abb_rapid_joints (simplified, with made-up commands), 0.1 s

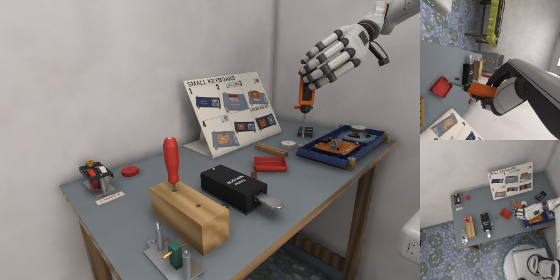R joints 22 -9 118 23 113 142, 485 89 270, 64 52 -57, -63 78 0, 36, tips 23 37 177, 30 95 178, 6 94 178, -18 93 173, -39 93 155. Torso joints 441. Camera 55 762 364, 77 -55 -33, -59 -80 -4
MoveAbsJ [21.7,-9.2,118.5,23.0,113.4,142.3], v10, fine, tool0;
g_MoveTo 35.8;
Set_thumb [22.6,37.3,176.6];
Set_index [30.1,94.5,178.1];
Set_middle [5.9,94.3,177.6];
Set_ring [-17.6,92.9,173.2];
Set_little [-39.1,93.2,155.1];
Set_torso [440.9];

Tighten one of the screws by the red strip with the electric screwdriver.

MoveAbsJ [28.9,-9.1,118.9,22.9,112.6,142.4], v400, fine, tool0;
g_MoveTo 20.8;
Set_thumb [19.4,68.8,166.6];
Set_index [29.1,77.3,172.9];
Set_middle [6.2,87.0,175.3];
Set_ring [-17.7,87.0,171.4];
Set_little [-38.9,93.8,155.0];
